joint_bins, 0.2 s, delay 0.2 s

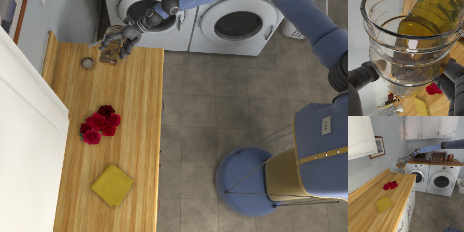R joints 81 64 -92 87 -21 2 -90, 1025 -455 278, 76 41 -51, -49 -15 -86, 76, tips 0 -48 176, 15 48 178, -15 52 178. Torso joints 894. Camera 795 265 1476, -6 -32 -94, -100 -2 8

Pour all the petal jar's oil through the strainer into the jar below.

124 128 132 126 128 132 128 101 128 128 128 128 128 128 128 128 128 130
